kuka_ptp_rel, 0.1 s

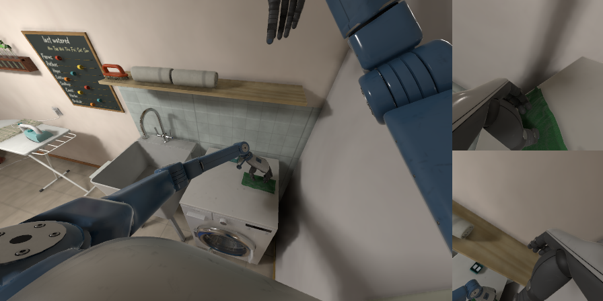R joints 103 -5 -44 58 40 -111 43, 828 102 816, 0 0 -100, 100 0 0, 136, tips 21 -16 175, 30 148 177, 6 149 178, -18 150 173, -40 147 146. L joints 50 19 -59 58 88 -58 -65, 811 38 41, 1 -8 -100, -14 99 -8, 50, tips 21 -31 177, 30 -102 178, 6 -102 178, -18 -103 173, -39 -106 155. Torso joints 598. Camera 141 31 868, 70 26 -67, 34 -94 0

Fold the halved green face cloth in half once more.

L: PTP_REL {A1 -0.08, A2 0.23, A3 0.02, A4 0.32, A5 -0.01, A6 -0.03, A7 0.10}
L: GRIP(49.9)
